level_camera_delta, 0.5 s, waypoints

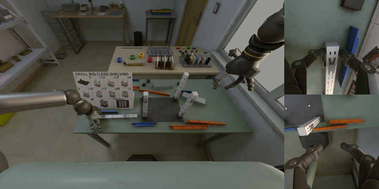R 367 324 302, 0 100 1, 100 0 -2, 36, tips 0 -27 145, 23 103 129, 0 26 147, -23 103 129. L -321 678 318, 0 98 20, -1 -20 98, 25, tips 0 23 145, 23 -102 129, 0 -20 147, -23 -99 132. Base. Head 0 52. Camera 1443, 0 79 62, 100 0 0

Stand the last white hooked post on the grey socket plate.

R500500500500500500499i500501500m500501500r500501500 L500501500500500500482t500489496i500511509m500515495r500509507 B500500500
